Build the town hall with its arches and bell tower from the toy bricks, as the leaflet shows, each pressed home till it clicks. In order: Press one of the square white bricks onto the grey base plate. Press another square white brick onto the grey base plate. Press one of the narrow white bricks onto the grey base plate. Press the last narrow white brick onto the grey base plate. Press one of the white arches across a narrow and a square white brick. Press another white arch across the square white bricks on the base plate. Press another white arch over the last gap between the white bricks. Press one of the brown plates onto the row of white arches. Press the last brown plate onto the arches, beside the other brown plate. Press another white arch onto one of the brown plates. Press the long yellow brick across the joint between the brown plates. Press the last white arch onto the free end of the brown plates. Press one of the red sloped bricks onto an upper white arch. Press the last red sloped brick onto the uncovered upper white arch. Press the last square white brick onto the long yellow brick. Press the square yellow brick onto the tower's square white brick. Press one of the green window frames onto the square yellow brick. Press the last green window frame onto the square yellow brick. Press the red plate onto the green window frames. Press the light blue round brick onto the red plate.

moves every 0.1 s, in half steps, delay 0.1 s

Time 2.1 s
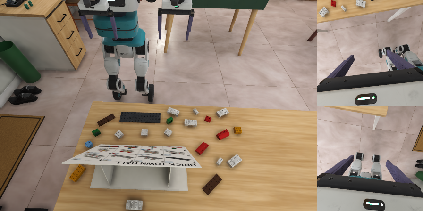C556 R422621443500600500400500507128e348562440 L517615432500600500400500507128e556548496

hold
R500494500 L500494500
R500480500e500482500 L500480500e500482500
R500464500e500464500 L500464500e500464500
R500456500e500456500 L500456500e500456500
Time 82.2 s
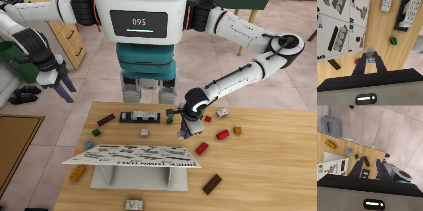C556 R401633350500600500492500600049e345570401 L524664320501600500474500597031e590573345

L409500542499514502500
L409500542500512500500
L409500542502512501500
L409500542502512501500e414506466
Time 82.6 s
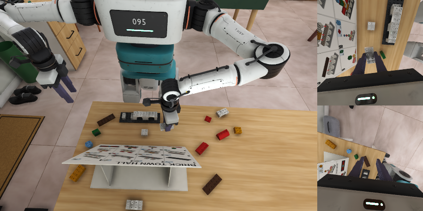C556 R401633350500600500492500600049e345570401 L504664329501600500483500599031e575574336

L409502542499512502500e411502471
L409504542499512502500
L409504542502512501500
L409504542502510501500
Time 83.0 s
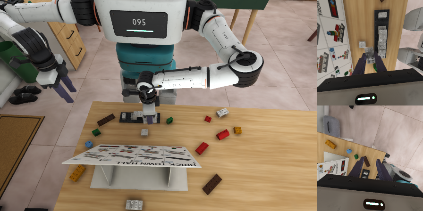C556 R401633350500600500492500600049e345570400 L484664339500600500493500600031e555575329

L410504541499510502500
L418508539499510502500
L427510533499508502500
L444514525e440512510
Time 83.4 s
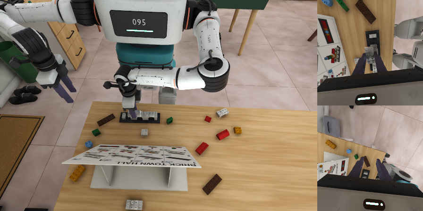C556 R401633350500600500492500600049e345570400 L464665348501600500501500600031e534579328

L462516518502502501500e458506508
L480510508e481502504
Le497502501
L500500500
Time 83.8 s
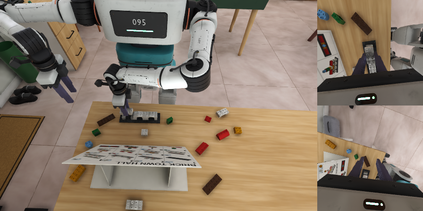C556 R401633350500600500492500600049e345571401 L455668352500600500503500600031e524581330

hold
hold
hold
L501512498
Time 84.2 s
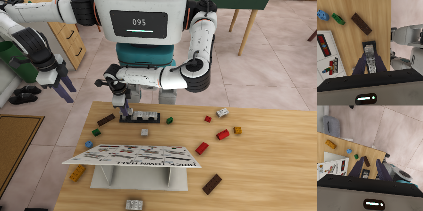C556 R401633350500600500492500600049e345570401 L455668352500600500503500600031e524581330

L501524498
L502524501
L499518502
L502514501
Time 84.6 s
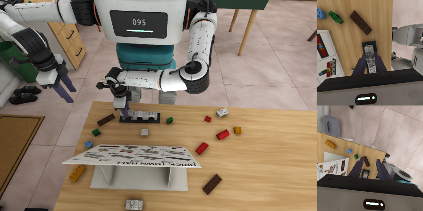C556 R401633350500600500492500600049e345570401 L455673352500600500503500600031e524583330

L504512501
hold
hold
hold
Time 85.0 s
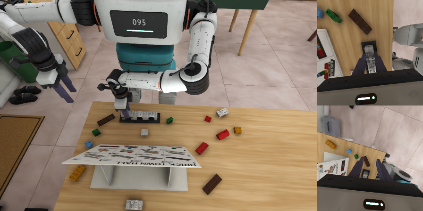C556 R401633350500600500492500600049e345570401 L456675352500600500503500600031e524585331

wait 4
L498502499
L498504499
L500506500
L500506500
L500508500
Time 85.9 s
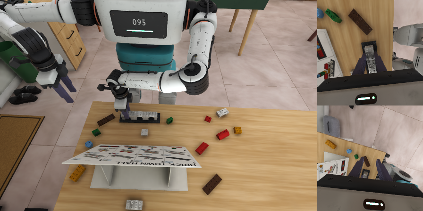C556 R401633350500600500492500600049e345570401 L455675352500600500503500600031e524585331

L500510500
L500516500
L500520500
L500516500
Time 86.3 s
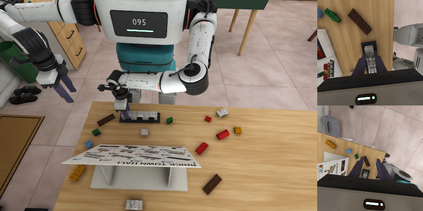C556 R401633350500600500492500600049e345570401 L455676352500600500503500600031e524586331

hold
L500510500500502500500
L500504500
L500502500
L500502500500500500500
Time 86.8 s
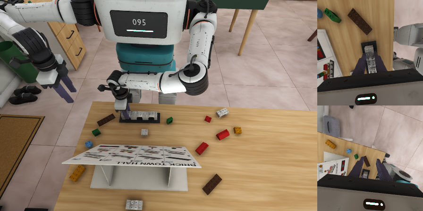C556 R401633350500600500492500600049e345571401 L455676352500600500503500600031e524586331

hold
hold
L500502500500500500517
hold
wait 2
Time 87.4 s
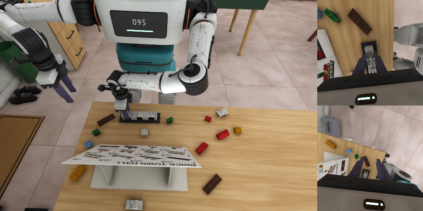C556 R401633350500600500492500600049e345570401 L455676352500600500503500600041e524586331

hold
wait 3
L505482496
L514462493500498500500
L533454483499492502500
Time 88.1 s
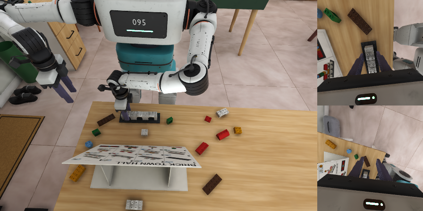C556 R401633350500600500492500600049e345570401 L456675352500600500503500600048e524585331

L553454475499486502500
L571460466502482501500e582466490
L583466459502478501500
L588474455501476503500
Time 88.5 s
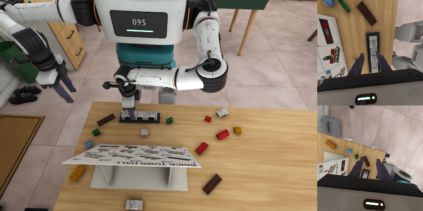C556 R401633350500600500492500600049e345570401 L467665346499600500494500600048e538578328

L589478457501474503500
L589480454499474502500
L589482454499472502500e595482528
L590484452499470502500e595484535
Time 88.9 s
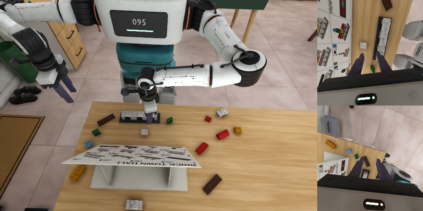C556 R401633350500600500492500600049e345570401 L486660336496600499474500597048e562574331

L588484451499470502500e589488540
L587486450499470502500e584488544
L586486447499470502500
L587488445499468502500
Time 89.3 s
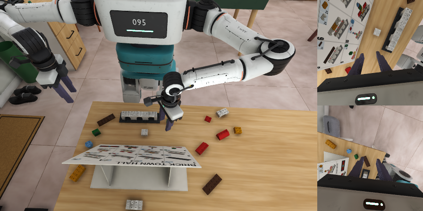C556 R401633350500600500492500600049e345570401 L506656326494600497453500588048e582571340

L587488443497468501500
L583488438497468501500
L580490435496468502500
L577494432496468502500
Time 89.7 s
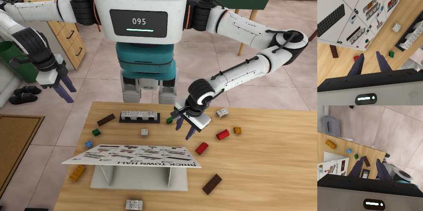C556 R401633350500600500492500600049e345570401 L525653313493600494433500574048e596571350

L575496428497468501500e517496518
L570498424497468501500e504494505
L566500419497468501500
L561504416497468501500
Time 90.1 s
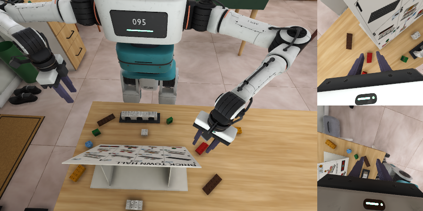C556 R401633350500600500492500600049e345570401 L542652297493599490417499555048e600571354

L556508413496470499500
L550512411496470499500
L547518411496472499500
L541528421496476499500
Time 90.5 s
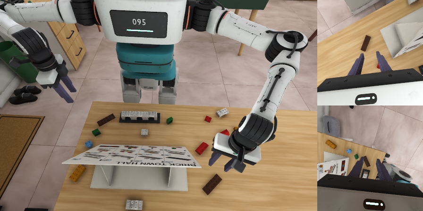C556 R401633350500600500492500600049e345570401 L555654278495599488406499534048e595573350

L532538435496480499500e460518466
L520542456496486499500
L508540477498492499500
L501526491
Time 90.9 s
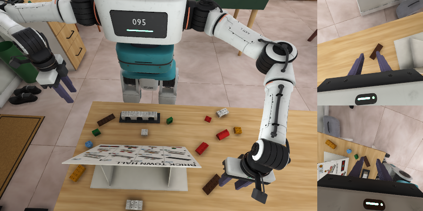C556 R401633350500600500492500600049e345570401 L562661263497599485402500519048e587577343

hold
L498500499
L500500500
hold
